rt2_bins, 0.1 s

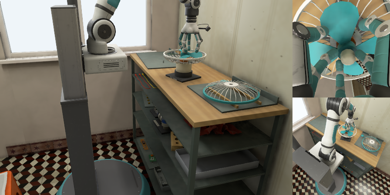R 575 82 1074, -1 -3 -100, -100 3 1, 66, tips 0 -48 147, 58 -19 147, 24 29 148, -24 27 148, -13 -5 147. Base. Camera -49 -1188 1359, 25 88 -40, 96 -27 0

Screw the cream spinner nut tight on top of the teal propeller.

0 123 128 128 129 127 129 142 128 129 128 127 129 128 128 128 128 128 129 128 128 128 128 128 128 128
